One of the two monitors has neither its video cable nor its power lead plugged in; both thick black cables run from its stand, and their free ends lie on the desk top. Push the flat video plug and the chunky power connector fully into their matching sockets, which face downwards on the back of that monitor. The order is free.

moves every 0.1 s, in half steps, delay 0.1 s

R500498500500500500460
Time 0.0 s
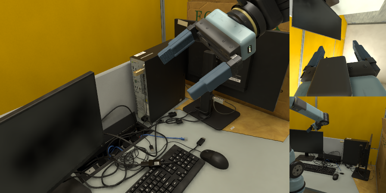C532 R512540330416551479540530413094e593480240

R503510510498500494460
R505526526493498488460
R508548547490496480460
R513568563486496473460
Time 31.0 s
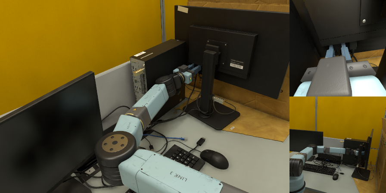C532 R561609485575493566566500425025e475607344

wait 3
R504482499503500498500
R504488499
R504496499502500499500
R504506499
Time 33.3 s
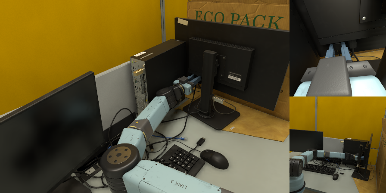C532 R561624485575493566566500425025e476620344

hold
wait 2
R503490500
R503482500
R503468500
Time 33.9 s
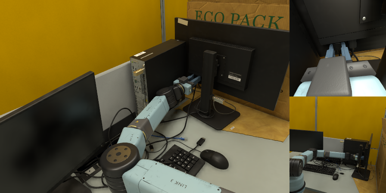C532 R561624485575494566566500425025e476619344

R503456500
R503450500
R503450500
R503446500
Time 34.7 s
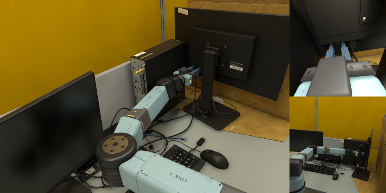C532 R561611485575494566566500425025e475609344

R504466499505500496500e501498502
R503468500e502506503
R503466500505500494500e502508503
hold
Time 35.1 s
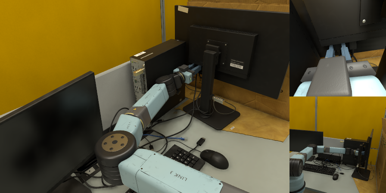C532 R561609485575494566566500425025e475607344

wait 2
R504476499
R504480499
R504486499
R504494499
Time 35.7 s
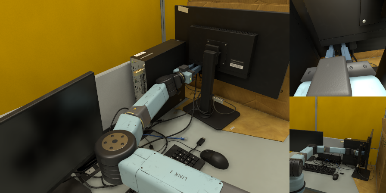C532 R561609485575494566566500425025e475606344

R504498499505500496500
R504500499
hold
hold
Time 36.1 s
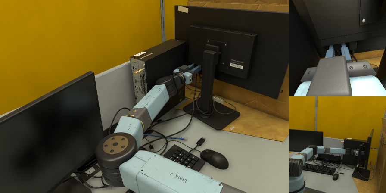C532 R561609485575492566566500425025e475609344

hold
R503502498
R503504498
R503506498
hold
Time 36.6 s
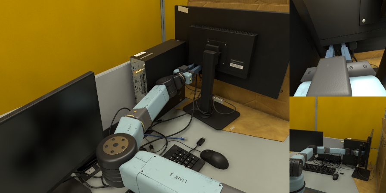C532 R561609485575491566566500425025e475610344

hold
R502508499
hold
hold
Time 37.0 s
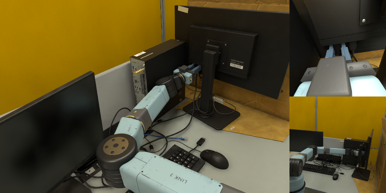C532 R561609485575491566566500425025e475610344

R503506498498500501500
R502506496497500502500
hold
hold
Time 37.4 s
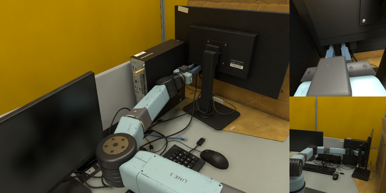C532 R561609485575492566566500425025e475609344

R503504498500500503500
hold
hold
R502492499500500500500
hold
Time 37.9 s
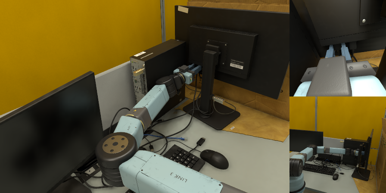C532 R561609485575492566566500425025e475609344

hold
hold
R502492499500500500500
hold
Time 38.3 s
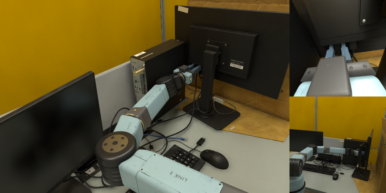C532 R561609485575493566566500425025e475608344

hold
hold
R502496499502500499510
hold
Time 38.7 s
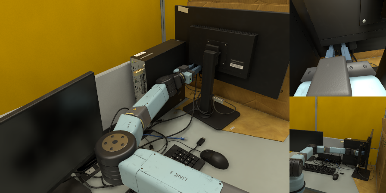C532 R561609485575494566566500425025e475607344

hold
hold
hold
hold
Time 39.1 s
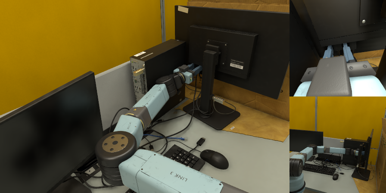C532 R561609485575493566566500425035e475608344

R489504486
R475508474498498501500
R465494464495496506500
R461472459491494512500
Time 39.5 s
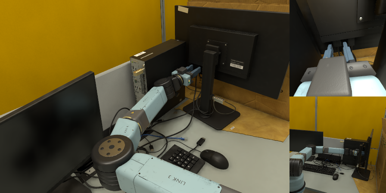C532 R557610482574494567567500426035e473608341

R469444463485494517500e477382457
R481422472480494520500e493346468
R497408482479496521500e515330481
R503404490480500520500e531334488
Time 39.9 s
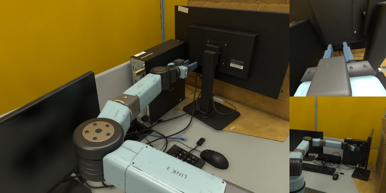C532 R552598475571511570570500429035e468585332

R506404495480502520500e548338493
R505404496482500519500e561340494
R508402497482500519500e572348492
R506402498482502519500e581362493
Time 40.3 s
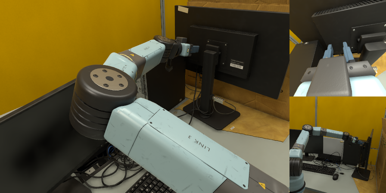C532 R552578474568530567570500429035e477551330

R509404498482502519500
R514408502483504518500e592390505
R527418512485506517500e589418520
R538434523488506514500
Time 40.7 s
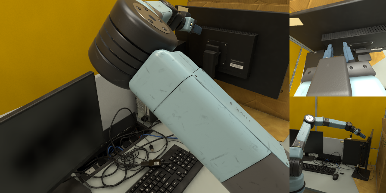C532 R555558474564547560568500427035e495524329

R542466531491506512500
R540494529493504508500
R526510520
R513512507
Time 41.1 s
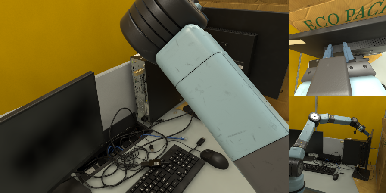C532 R563553480563556554565500424035e509518338

R501508502
hold
hold
R502502499
R502508499
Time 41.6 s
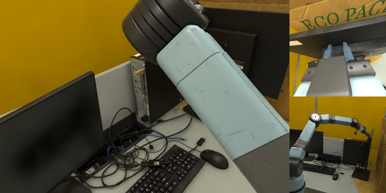C532 R563555481563556555566500425035e509518339

R500514500
R500518500
R500530500
R502540499
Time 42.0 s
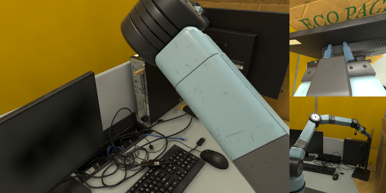C532 R563557481563555555566500425035e509519339

R500540500
R500540500
R500542500
R500542500
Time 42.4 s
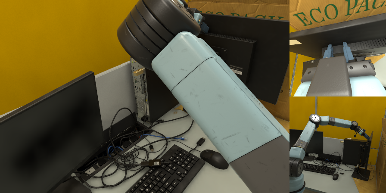C532 R564563481563555555566500425035e507522340

R499540498
R500538497
R500532500
R501524502
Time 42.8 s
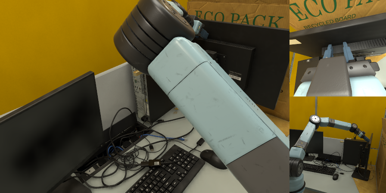C532 R563570481563555555566500425035e504524341

hold
R502510499
hold
hold
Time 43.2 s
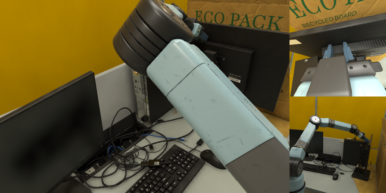C532 R563572481563555555566500425035e504525341

hold
R499498498
R495486494
R484476479
